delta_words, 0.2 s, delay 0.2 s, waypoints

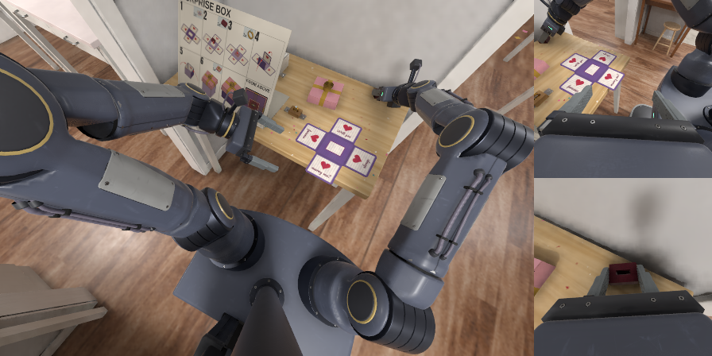R 451 572 635, -1 63 78, 100 0 2, 49. L 23 440 290, 84 53 -13, -15 0 -99, 110. Base. Camera 592, 0 91 42, 100 0 0

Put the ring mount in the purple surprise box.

R left 20 up 30 near 20 tipaway 0 close 10 L away 1 ccw 1 B500500500
